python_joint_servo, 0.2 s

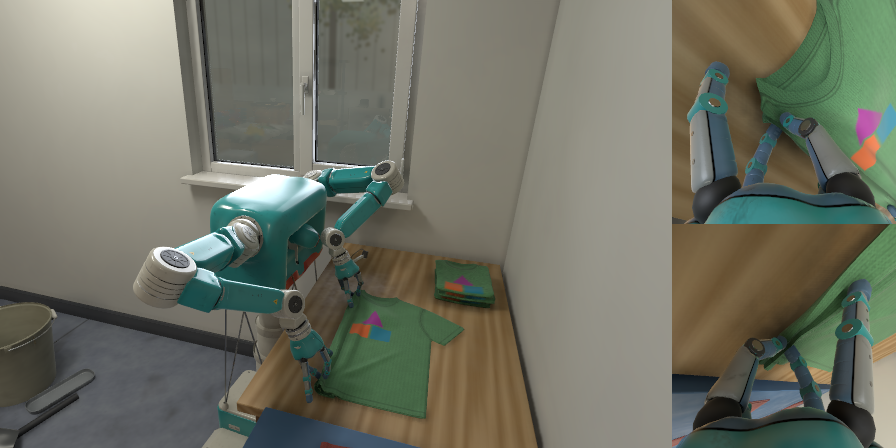R joints 48 105 -71 144 51 -49 67, 340 -381 827, 42 4 -91, 91 7 42, 0, tips 0 -5 123, 83 0 119, 0 9 124, -85 0 118. L joints 112 16 -104 126 -112 73 143, 310 21 826, 42 3 -91, 90 6 43, 0, tips 0 3 124, 75 0 122, 0 -11 124, -75 0 122. Torso joints 369. Base. Camera 624 -1112 1560, -31 87 -38, 94 34 3
right.servo_j([0.837, 1.827, -1.235, 2.517, 0.898, -0.854, 1.173])
right.gripper.move(0.000)
right.move_thumb(0.000, -0.005, 0.123)
right.move_index(0.083, 0.000, 0.119)
right.move_middle(0.000, 0.009, 0.124)
right.move_ring(-0.085, 0.000, 0.118)
left.servo_j([1.963, 0.281, -1.813, 2.208, -1.960, 1.273, 2.493])
left.gripper.move(0.000)
left.move_thumb(0.000, 0.003, 0.124)
left.move_index(0.075, 0.000, 0.122)
left.move_middle(0.000, -0.011, 0.124)
left.move_ring(-0.075, 0.000, 0.122)
torso.move(0.369)
base.move(0.000, 0.000, 0.000)

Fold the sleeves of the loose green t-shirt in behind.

right.servo_j([0.549, 1.816, -0.944, 2.519, 0.897, -0.870, 1.163])
right.move_thumb(0.000, 0.018, 0.106)
right.move_index(0.085, 0.000, 0.118)
right.move_middle(0.000, -0.024, 0.097)
right.move_ring(-0.086, 0.000, 0.117)
left.servo_j([1.956, 0.265, -1.816, 2.212, -1.970, 1.280, 2.512])
left.move_thumb(0.000, -0.023, 0.104)
left.move_index(0.076, 0.000, 0.122)
left.move_middle(0.000, 0.023, 0.096)
left.move_ring(-0.076, 0.000, 0.122)
torso.move(0.371)
